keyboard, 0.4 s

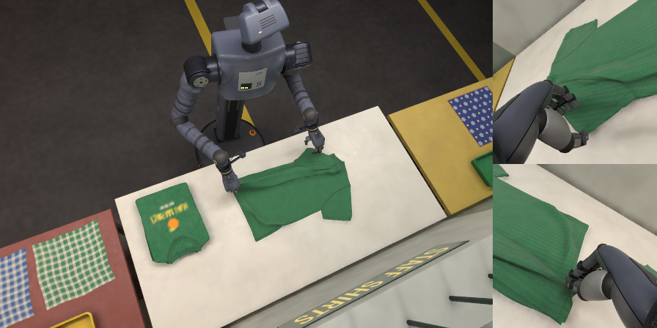R 116 1507 448, 19 98 8, 38 0 -92, 0, tips 15 44 124, 22 51 126, 4 50 124, -12 46 122, -28 49 109. L 520 1513 684, -1 100 1, -64 -1 77, 44, tips 15 -18 124, 21 -76 125, 4 -76 125, -13 -76 122, -27 -78 109. Base. Camera 1584, 10 93 35, 99 -11 0

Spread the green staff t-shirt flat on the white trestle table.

L> d2 f34 w6 e4
